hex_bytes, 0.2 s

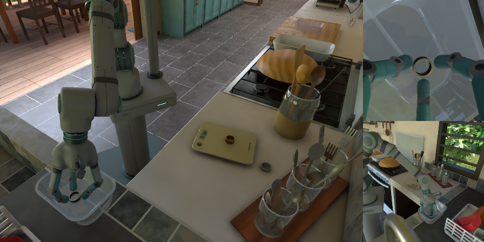R -313 611 399, -18 94 -29, -98 -17 7, 39, tips 0 -30 179, 25 15 179, -26 15 179. Camera 640, 1 64 77, 100 -1 0

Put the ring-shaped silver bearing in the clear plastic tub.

838821748800800800C97800800800800800800800800800
